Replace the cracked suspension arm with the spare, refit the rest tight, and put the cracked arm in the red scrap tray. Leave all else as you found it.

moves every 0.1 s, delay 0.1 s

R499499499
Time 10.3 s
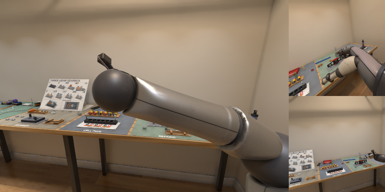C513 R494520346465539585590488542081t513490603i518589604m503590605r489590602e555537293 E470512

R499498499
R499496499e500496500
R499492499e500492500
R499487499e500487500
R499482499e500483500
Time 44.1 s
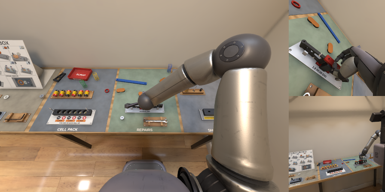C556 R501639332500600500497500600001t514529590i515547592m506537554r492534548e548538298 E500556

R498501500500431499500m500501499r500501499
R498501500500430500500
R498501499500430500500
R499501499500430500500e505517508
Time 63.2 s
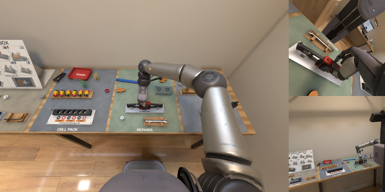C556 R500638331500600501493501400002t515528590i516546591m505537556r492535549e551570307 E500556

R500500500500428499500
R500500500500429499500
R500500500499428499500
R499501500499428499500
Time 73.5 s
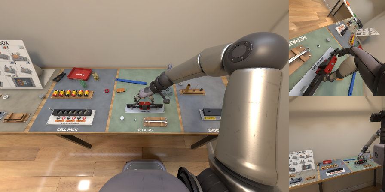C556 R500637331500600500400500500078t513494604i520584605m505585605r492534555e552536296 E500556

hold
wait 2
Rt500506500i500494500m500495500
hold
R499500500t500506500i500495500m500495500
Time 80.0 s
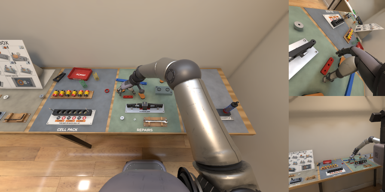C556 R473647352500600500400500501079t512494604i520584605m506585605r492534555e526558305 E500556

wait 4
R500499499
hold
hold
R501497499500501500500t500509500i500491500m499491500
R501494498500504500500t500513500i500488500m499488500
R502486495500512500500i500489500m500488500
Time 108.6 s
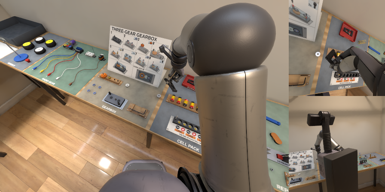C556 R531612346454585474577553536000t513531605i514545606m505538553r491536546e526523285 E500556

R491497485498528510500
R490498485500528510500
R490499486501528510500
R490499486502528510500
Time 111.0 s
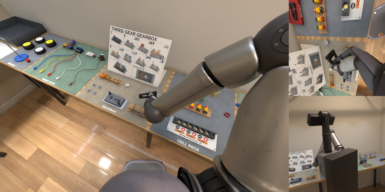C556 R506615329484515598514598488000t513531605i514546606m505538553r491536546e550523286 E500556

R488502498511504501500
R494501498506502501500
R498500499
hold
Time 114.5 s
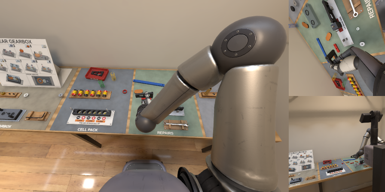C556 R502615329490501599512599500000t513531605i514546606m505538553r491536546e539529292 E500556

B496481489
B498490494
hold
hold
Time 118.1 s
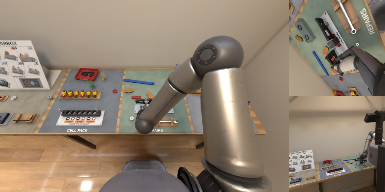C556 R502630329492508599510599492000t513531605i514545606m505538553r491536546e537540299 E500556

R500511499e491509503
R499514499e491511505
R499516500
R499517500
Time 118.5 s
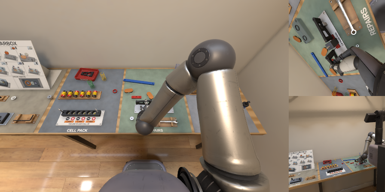C556 R502633329492508599510599493000t513531605i514545606m505538553r491536546e535543300 E500556

R500518500
R500517499
R499514499
R499511499
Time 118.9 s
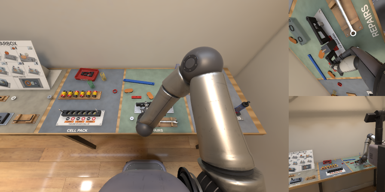C556 R502639329492508599510599492000t513531605i514545606m505538553r491536546e533548303 E500556

R500507500
R500504500
hold
hold
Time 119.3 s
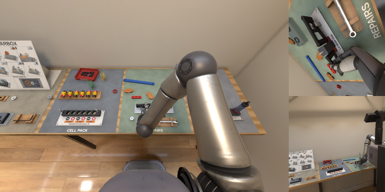C556 R502642329492508599510599493000t513531605i514545606m505538553r491536546e532551304 E500556

R499500499
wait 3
Rt501506498i501495498
Rt499500500i500501500
Rt500498500i500501500
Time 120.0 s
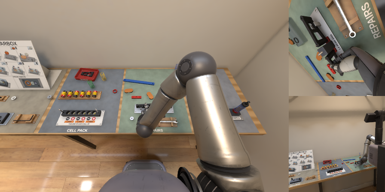C556 R502643329492508599510599492000t513531605i513546606m505538553r491536546e532551304 E500556

Rt500497500i500502500
Rt500496500i499503500
Rt500493500i499508500m500500502r500499502
Rt500496500i499506500m500501503r500499504
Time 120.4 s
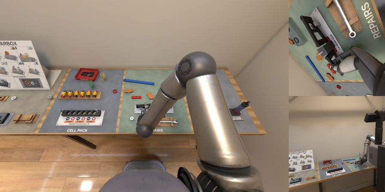C556 R502643329492508599510599492003t513528605i513548606m505538553r491536546e532551304 E500556

Rt500499499i500503499m500499504r500499504
Rm500499506r500499505
Rr500499504
R500499499t500501500m500501503r500499504
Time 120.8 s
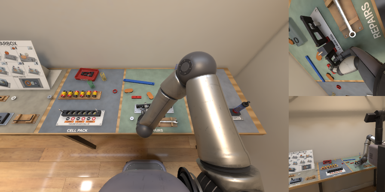C556 R502643329492508599510599492008t513525604i513553606m505537557r492535551e532551304 E500556

R500499498m500500502r500499503
R500499494
R500499488m500499502
R501497482
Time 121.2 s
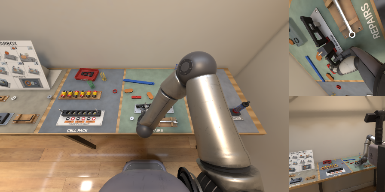C556 R502643328492508599510599492007t513526604i513553605m506537561r492534555e532551304 E500556

R501495477499500499500e494497498
R500492479494498499500
R498489487487496499500
R495486500479493499500
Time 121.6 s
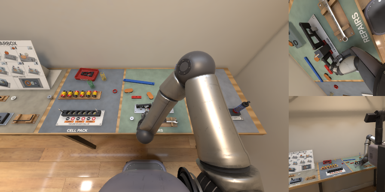C556 R502641322491510599510599490006t513526604i513553605m506536562r492534555e531550303 E500556

R494484511473490498500
R492483517471488498500
R491483518473487497500
R490484517476487497500
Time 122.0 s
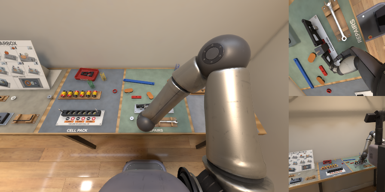C556 R501638324483537591516592465006t513526604i513553605m506536562r492534555e540537298 E500556

R489485517479486497500e504482487
R489487518480486496500e526507504
R491490517479484495500e539526516
R493493518476482492500e532535520
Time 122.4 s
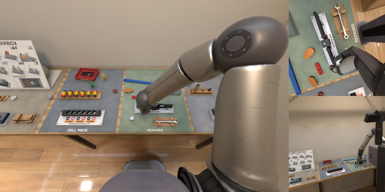C556 R498633329473560575526580446006t513526604i513553605m506536562r492534555e543530293 E500556

R493493518475479489500e515536520
R490494519475476486500
R489495519476475485500
R489497519478474483500
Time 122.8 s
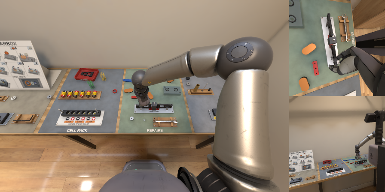C556 R495632335468581550548559435006t513526604i513553605m506536562r492534555e549541299 E500556

R489498519480474482500
R489498518483473480500
R488498518485473480500
R488498518488472480500
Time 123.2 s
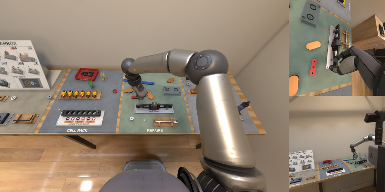C556 R492632341476595519576531443006t513526604i513553605m506536562r492534555e536551304 E500556

R488499518491471482500
R489499517495469485500
R490500517498467489500
R491507515499471492500
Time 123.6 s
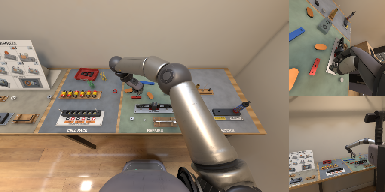C556 R489632346493600502595507470006t513526604i513553605m506536562r492534555e519561303 E500556

R493516512500477495500
R496526507500486497500
R498531503501493499500
R499527501501497500500
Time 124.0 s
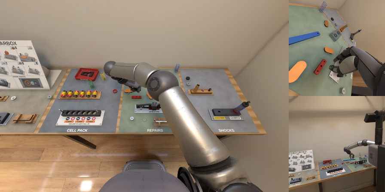C556 R487636351501600499600499498006t513526604i513553605m506536562r492534555e513566302 E500556

R500518500
R500509500
hold
hold
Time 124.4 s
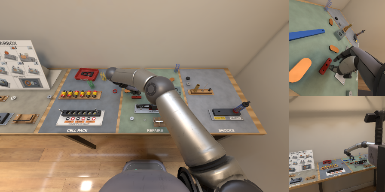C556 R487644351501600500600499501006t513526604i513553605m506536562r492534555e512571302 E500556

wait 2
Rt500497501i500503501m500500502
Rt500488502i500514502m499500513
Rt500475502i502524502m498514533
Rt500468499i505529499m498542540
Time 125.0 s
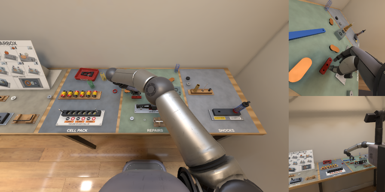C556 R486644351501600500600499501011t513523605i513557606m505536565r492534555e512571302 E500556

Rt500474497i504523497m500551529
Ri505514497m501537512
Rt500493498m502521501
hold
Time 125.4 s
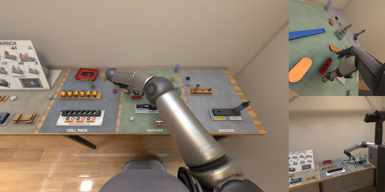C556 R486644351501600500600499501080t513492604i517587605m504581606r492534555e511571302 E500556

Rt500502501i501496501m501500500
R500500499t500504501
R500502499
R501507499t500503501i500497501m500499500
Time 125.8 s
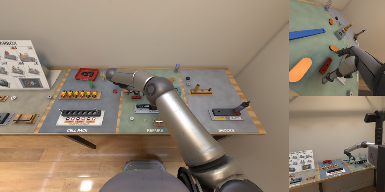C556 R486644351501600500600499500081t513491604i520586605m505586606r492534555e512571302 E500556

R501512500t500500501i500499500
R501516500t500501500i500499500
R501518501i500501500
R501516500m500499500
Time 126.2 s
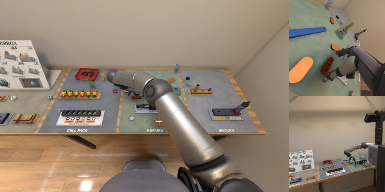C556 R487648351500600500600500500078t513494605i520583606m506585606r492534555e511574301 E500556

R501513500500500501500
R500508500i500500499
R500504500i500501499
R500502499i500501499
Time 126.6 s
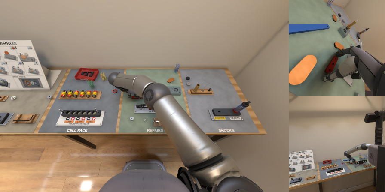C556 R487652352500600500600500501078t513495604i520584606m506584606r492534555e510578301 E500556

Ri501500500
Ri500499500
hold
R500500499500500500500
Rm499500499
Rt500505500i500494500m499496499
Rm500495500
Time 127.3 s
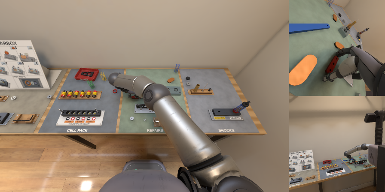C556 R487653352500600500600500501077t513495604i520584605m505584605r492534555e510578301 E500556

Rt500505500i500494500m500494500
Rt500505500i500494500m500494501
Rt500505500i500494500m500494500
Rt500505500i500494500m500495500
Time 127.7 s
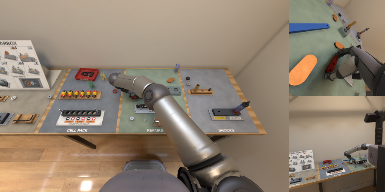C556 R487653352500600500600500501064t513501604i520576605m505578605r492534555e510578301 E500556

Rt500499500i500499500m500495500
Rt500499500m500495500
Rt500505500i500497500m500498500
Rt501513500i500494500m500497500r500501498
Rt501519500i500492500m500495500r500500497
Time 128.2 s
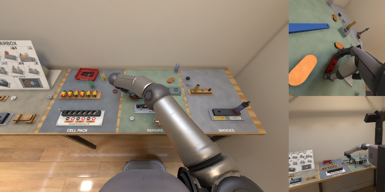C556 R487653352500600500600500501062t512500604i520575605m505574605r492534555e510578301 E500556

Rm500494500
Ri499490500m500493499r500500498
Rm500492499r500500498
R500496499r500500498
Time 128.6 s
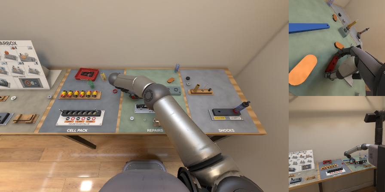C556 R487653352500600500600500501059t513503604i520574605m505575605r492534552e510578301 E500556

R500491499r500500498
R502482498
R504471496r500501498
R507461494e520465507
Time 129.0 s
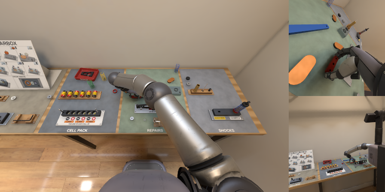C556 R487651351500600500600500501059t513502604i520574605m505574605r492534550e511576301 E500556

R510455491
R514455488r500501498
R520462484
R525472479
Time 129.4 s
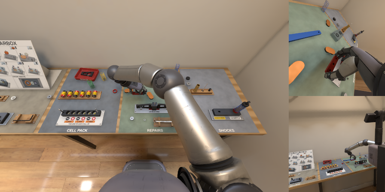C556 R490637349500600500600500501059t513502604i520574605m505574605r492535548e518563303 E500556

R531482475
R535489472
R538493470
R537495470
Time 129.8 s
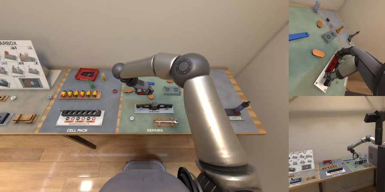C556 R500630342500600500600500501059t513502604i520574605m505574605r492536547e530551303 E500556

R534496472
R527497477
R518497484
R510498491
